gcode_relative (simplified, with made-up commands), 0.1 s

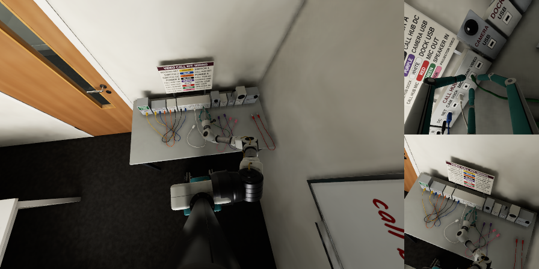R 710 -114 58, 97 -1 -24, -24 0 -97, 34, tips 0 -23 200, 20 12 199, -20 12 199. Base. Camera 33 -14 1203, 36 -4 -93, -13 -99 0

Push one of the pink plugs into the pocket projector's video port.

G91 G1 X-11.3 Y-16.2 Z0.5 A0.1 B0.4 C-0.5 S33.6
